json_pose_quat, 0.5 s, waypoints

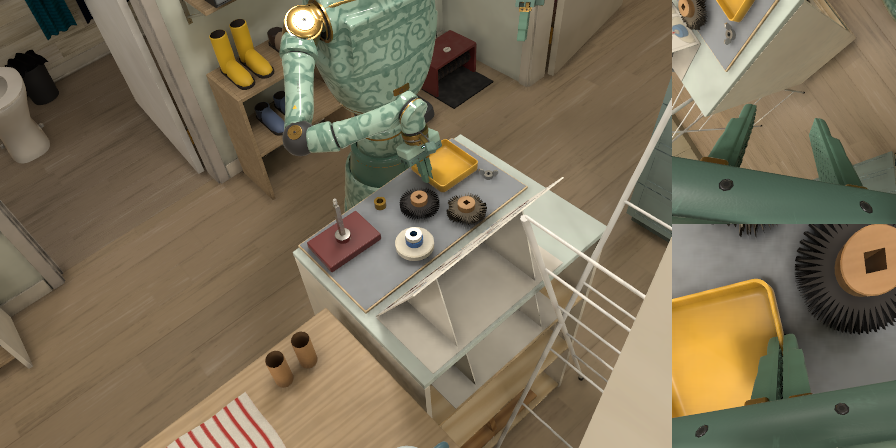R 482 -154 933, 26 2 -96, 8 -100 0, 2. L 396 237 1145, 33 -38 -87, -56 66 -50, 52. Base. Camera 1413 -801 2113, -61 23 -76, 52 84 -15
{"right": {"position": [0.482, -0.154, 0.933], "rotation": [0.007, -0.990, -0.040, -0.133], "gripper": 0.002}, "left": {"position": [0.396, 0.237, 1.145], "rotation": [0.091, -0.332, 0.907, -0.243], "gripper": 0.052}, "base": [0.000, 0.000, 0.000]}

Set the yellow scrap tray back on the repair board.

{"right": {"position": [0.482, -0.154, 0.932], "rotation": [0.007, -0.990, -0.041, -0.135], "gripper": 0.026}}
